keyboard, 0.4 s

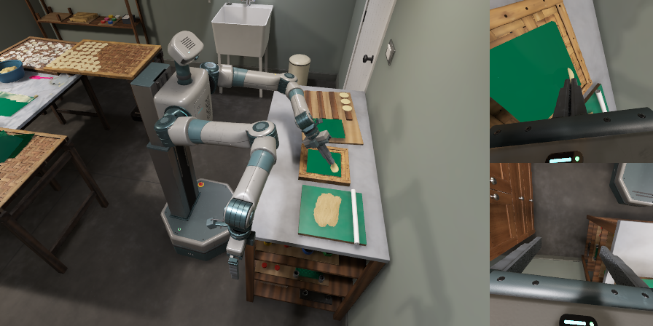R -26 921 440, 0 100 0, 26 0 96, 128. L 417 1043 996, 57 74 -34, 64 -67 -38, 2. Base. Camera 1971, -1 72 69, 100 1 0

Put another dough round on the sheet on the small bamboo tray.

L> a7 f11 w4 z12
